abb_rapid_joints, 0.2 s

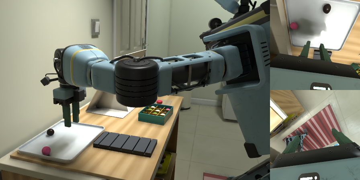R joints 148 83 -103 112 -81 104 -150, 401 -459 215, -1 -1 -100, 0 -100 1, 110. L joints 99 76 -68 91 86 -93 29, 476 527 99, 0 0 -100, 26 -96 0, 32. Torso joints 387. Base. Camera -160 991 423, 60 -75 -27, -78 -63 2
T_ROB_R: MoveAbsJ [147.5,83.4,-102.5,112.2,-80.7,104.3,-150.4], vmax, fine, tool0;
T_ROB_R: g_MoveTo 110.0;
T_ROB_L: MoveAbsJ [99.2,76.4,-68.3,90.7,85.7,-93.2,28.6], vmax, fine, tool0;
T_ROB_L: g_MoveTo 32.5;
Set_torso [386.9];
Set_base [0.0,0.0,0.0];

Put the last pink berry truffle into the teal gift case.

T_ROB_L: MoveAbsJ [98.9,76.2,-67.3,81.1,84.6,-93.1,19.1], vmax, fine, tool0;
